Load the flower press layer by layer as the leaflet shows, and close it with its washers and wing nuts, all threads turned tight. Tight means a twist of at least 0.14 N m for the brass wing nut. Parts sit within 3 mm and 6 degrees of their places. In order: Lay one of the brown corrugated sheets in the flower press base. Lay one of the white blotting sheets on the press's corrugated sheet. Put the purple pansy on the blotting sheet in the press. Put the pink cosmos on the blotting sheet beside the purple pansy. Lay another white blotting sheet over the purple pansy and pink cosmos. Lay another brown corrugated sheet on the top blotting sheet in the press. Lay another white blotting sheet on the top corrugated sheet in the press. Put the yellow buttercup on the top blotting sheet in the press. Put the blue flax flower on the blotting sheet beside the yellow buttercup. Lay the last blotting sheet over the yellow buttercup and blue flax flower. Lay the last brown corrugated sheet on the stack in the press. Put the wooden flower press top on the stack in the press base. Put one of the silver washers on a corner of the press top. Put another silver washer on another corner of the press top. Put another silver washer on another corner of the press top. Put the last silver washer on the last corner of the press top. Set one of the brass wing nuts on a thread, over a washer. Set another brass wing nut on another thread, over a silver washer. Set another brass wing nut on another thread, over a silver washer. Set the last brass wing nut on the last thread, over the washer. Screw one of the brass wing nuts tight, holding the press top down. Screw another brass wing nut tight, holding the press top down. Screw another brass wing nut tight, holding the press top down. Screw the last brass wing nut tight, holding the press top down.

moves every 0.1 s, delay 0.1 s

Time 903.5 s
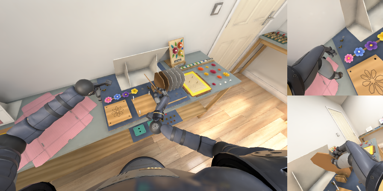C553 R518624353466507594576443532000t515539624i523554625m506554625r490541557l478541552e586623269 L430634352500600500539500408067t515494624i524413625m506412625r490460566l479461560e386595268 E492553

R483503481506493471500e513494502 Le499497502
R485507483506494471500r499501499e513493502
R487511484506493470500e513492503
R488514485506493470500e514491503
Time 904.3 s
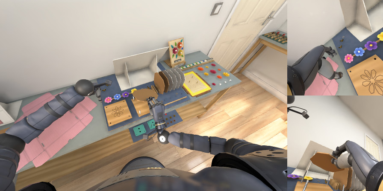C553 R507633341461522590505403525000t515539624i523554625m506554625r490543556l478542551e596617271 L430634352500600500539500408067t515494624i524413625m506412625r490460566l479461560e385594269 E492553

R495505494502497489500
hold
hold
R500500500500500500500
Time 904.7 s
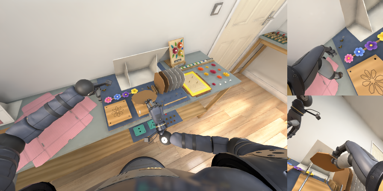C553 R505635339462525589490403523000t515539624i523554625m506554625r490543556l478542551e598616271 L430634352500600500539500408067t515494624i524413625m506412625r490460566l479461560e385594269 E492553

hold
R500501500
R500508500500503499500
R499515501501505497500
R499522502501504498500
R499526503500502499500
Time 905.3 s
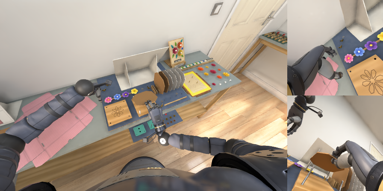C553 R505641339467525591489403522000t515539624i523554625m506554625r490543556l478542551e594619270 L430634352500600500539500408067t515494624i524413625m506412625r490460566l479461560e385595269 E492553

R499523502
R499517502
R499509501
hold
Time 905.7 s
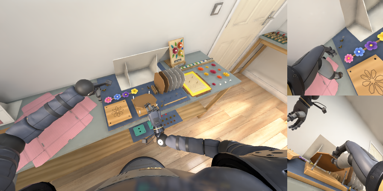C553 R505648340467525591489403523000t515540624i523554625m506554625r490543556l478542551e590621270 L430634352500600500539500408067t515494624i524413625m506412625r490460566l479461560e385595269 E492553

R500500500
hold
Rt501509497i499495498m500495497
Rt500503499i500498499m500498499
Rt500499500i500501500m500501500
Rt500498500i500502500m500502500
Rt500497500i500503500m500504500
Rt500496500i500504500m500504500
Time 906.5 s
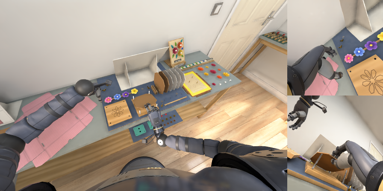C553 R505649340467525591489403523003t515537624i523555625m506555625r490543556l478542551e590621270 L430634352500600500539500408067t515494624i524413625m506412625r490460566l479461560e385595269 E492553

R500500500t500497500
hold
hold
R500501500
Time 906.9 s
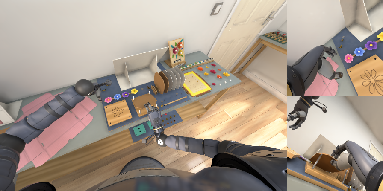C553 R505649340467525591489403523011t515534624i523559625m506559625r490543556l478542551e590621270 L430634352500600500539500408067t515494624i524413625m506412625r490460566l479461560e385595269 E492553

hold
R500503499
R501506498
R501510497e496502501
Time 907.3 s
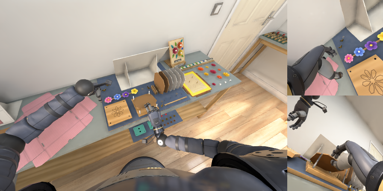C553 R505650340467525591489403523011t515534624i523559625m506559625r490543556l478542551e590621270 L430634352500600500539500408067t515494624i524413625m506412625r490460566l479461560e385595269 E492553

R502513496e495503501
R502514495e495503499
R503513493
R504510490
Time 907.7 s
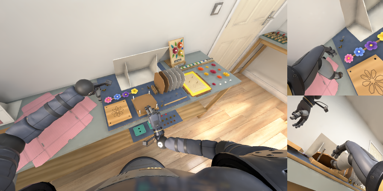C553 R506656338467525591489403523011t515534624i523559625m506559625r490543556l478542551e588622269 L430634352500600500539500408067t515494624i524413625m506412625r490460566l479461560e385594269 E492553

R506506486
R510501482500501502500
R514497480499501506500i500501500m500501500r500500501
R521488481497502513500m500502500r500498503l500500503
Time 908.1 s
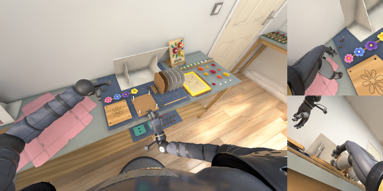C553 R509657332467525591491403523011t515534624i523559625m506559625r490543556l478542551e589622266 L430634352500600500539500408067t515494624i524413625m506412625r490460566l479461560e385594269 E492553

R527480484496503521500i500501500r500498506l500499503
R533479494495504527500t500499500r500499504l501498506e518492492
R537481507494504530500l501499503e516491498
R539485521494504530500r500500502l500500503
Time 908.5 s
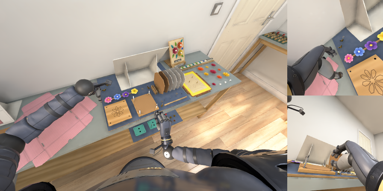C553 R521649327464520591524407530013t515533624i523560625m506561625r490541561l478540556e596620261 L430634352500600500539500408067t515494624i524413625m506412625r490460566l479461560e385594269 E492553

R539488530494505530500l500500502
R539490534494505530500r500500502
R539490535493504530500r500500502
R540490535493504530500r500500502l501500501e513489507
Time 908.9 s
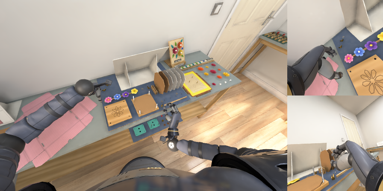C553 R538644340462512592563430535013t515533624i523560625m506561625r490541564l478540558e602616262 L430634352500600500539500408067t515494624i524413625m506412625r490460566l479461560e385594269 E492553

R538490535494505530500r500500502e511489508
R532496538494505530500l500499501e504494509
R524502541493504530500e497499511
R512508545494504528500e487505516
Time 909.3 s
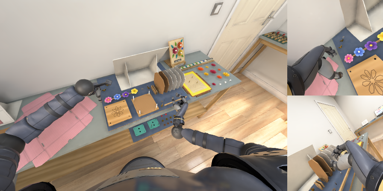C553 R553641356464504593588468535013t515533624i523560625m506561625r490540566l478539559e606612265 L430634352500600500539500408067t515494624i524413625m506412625r490460566l479461560e385594269 E492553

R502512547494504524500e479509520
R495510542496503515500l501500500
R492506534498501507500
R491502525499500503500
